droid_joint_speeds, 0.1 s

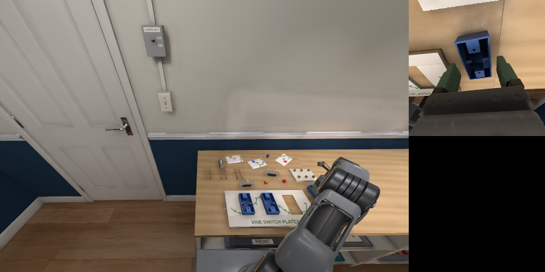R joints 51 59 60 1 60 -57, 439 -463 60, 1 0 -100, 10 -100 0, 73. Torso joints 488. Base. Camera 27 167 731, 80 0 -60, 1 -100 0

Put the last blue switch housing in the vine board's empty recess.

[0.01, 0.23, -0.11, 0.00, -0.12, -0.01, 0.22, 0.000, 0.000, 0.000, 0.00]
